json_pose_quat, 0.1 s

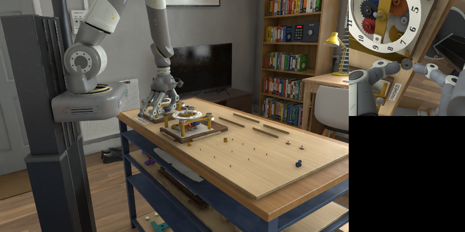R 305 256 111, -1 1 -100, -67 -74 0, 24, tips 0 -25 158, 30 124 157, 0 22 161, -30 125 157. Base. Camera 357 -942 461, -1 95 -30, 100 -1 -5
{"arm": {"position": [0.305, 0.256, 0.111], "rotation": [0.002, -0.934, 0.357, 0.006], "gripper": 0.024, "thumb": [0.000, -0.025, 0.158], "index": [0.030, 0.124, 0.157], "middle": [0.000, 0.022, 0.161], "ring": [-0.030, 0.125, 0.157]}, "base": [0.000, 0.000, 0.000]}

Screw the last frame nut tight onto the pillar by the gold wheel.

{"arm": {"position": [0.306, 0.256, 0.111], "rotation": [0.000, -0.966, 0.259, -0.001], "thumb": [0.000, -0.026, 0.158], "index": [0.030, 0.124, 0.158], "ring": [-0.030, 0.124, 0.157]}}
